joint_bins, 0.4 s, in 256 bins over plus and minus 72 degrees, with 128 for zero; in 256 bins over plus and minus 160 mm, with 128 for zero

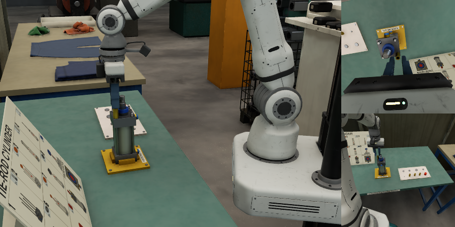R joints -13 13 107 1 60 -9, 511 107 201, 0 2 -100, -36 93 2, 19. Torso joints 474. Base. Camera 229 1040 573, 12 -91 -39, -99 -14 1

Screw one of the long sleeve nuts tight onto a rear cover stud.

128 128 128 127 129 40 44 128 128 128 128
